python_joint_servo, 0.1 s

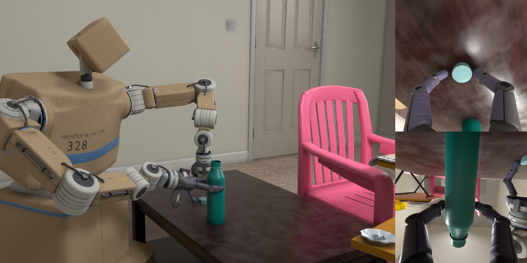R joints 78 7 -93 94 9 -34 -31, 503 168 508, 54 80 -26, -83 56 0, 52, tips 0 -37 146, 0 32 146. L joints 124 49 -123 121 -65 -4 10, 387 323 396, 0 0 -100, 85 53 0, 50, tips 0 33 146, 0 -34 147. Torso joints 50. Camera 1069 -1024 919, -46 87 -17, 89 46 0
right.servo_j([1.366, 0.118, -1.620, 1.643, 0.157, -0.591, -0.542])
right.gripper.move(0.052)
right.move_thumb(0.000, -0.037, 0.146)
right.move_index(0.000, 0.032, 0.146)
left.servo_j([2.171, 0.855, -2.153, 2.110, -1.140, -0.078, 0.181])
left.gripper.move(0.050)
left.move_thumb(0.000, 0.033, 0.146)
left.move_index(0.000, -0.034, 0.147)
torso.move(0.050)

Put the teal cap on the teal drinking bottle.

right.gripper.move(0.037)
right.move_thumb(0.000, -0.008, 0.138)
right.move_index(0.000, -0.007, 0.130)
left.servo_j([2.168, 0.855, -2.153, 2.110, -1.138, -0.083, 0.181])
left.gripper.move(0.041)
left.move_thumb(0.000, 0.028, 0.146)
left.move_index(0.000, -0.030, 0.147)
